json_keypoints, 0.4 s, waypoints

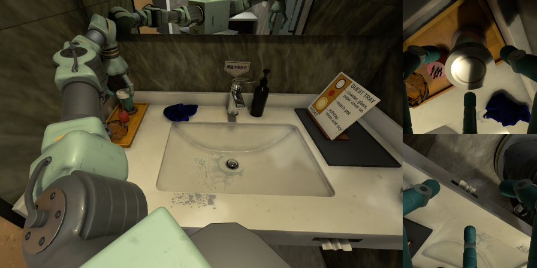R 458 -203 215, 1 0 -100, -78 63 -1, 79, tips 0 -48 147, 41 23 146, -41 24 147. L 298 816 116, 2 5 -100, 72 70 5, 80, tips 0 48 146, 41 -24 146, -41 -24 146. Base. Head 48 42. Camera 81 65 495, 50 55 -67, 74 -67 0
{"right": {"points": [457.2, -203.0, 335.0, 497.0, -234.5, 215.4, 419.5, -172.3, 214.5], "thumb": [0.0, -48.0, 146.5], "index": [40.9, 23.5, 146.2], "middle": [-41.5, 24.0, 146.9]}, "left": {"points": [295.0, 810.3, 235.6, 333.5, 851.0, 118.4, 262.3, 781.8, 113.2], "thumb": [0.0, 48.0, 146.4], "index": [41.2, -24.0, 146.3], "middle": [-41.3, -23.7, 146.4]}, "base": [0.0, 0.0, 0.000], "head": [0.837, 0.732]}

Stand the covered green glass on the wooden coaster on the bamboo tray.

{"right": {"points": [457.2, -203.0, 335.0, 497.3, -234.7, 215.5, 419.3, -172.1, 214.5], "thumb": [0.0, -48.2, 146.6], "index": [41.2, 23.6, 146.3], "middle": [-41.9, 24.7, 146.9]}, "left": {"points": [302.4, 769.0, 306.6, 340.6, 805.2, 187.8, 267.2, 737.4, 185.5], "thumb": [0.0, 48.2, 146.4], "index": [41.4, -24.2, 146.3], "middle": [-40.8, -23.8, 146.4]}}
